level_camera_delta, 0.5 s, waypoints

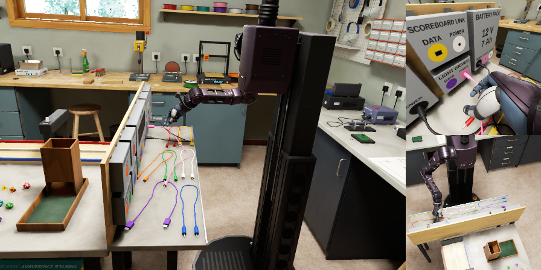R -148 499 1349, -45 77 -44, -47 21 86, 11, tips 13 23 105, 13 56 105, 5 36 62, -8 34 55, -18 33 50. Base. Camera 611, 2 38 93, 100 -6 0

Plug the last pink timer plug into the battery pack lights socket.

R528503305514441513499t500500500i500500500m500500500r500500500l500500500 B500500500
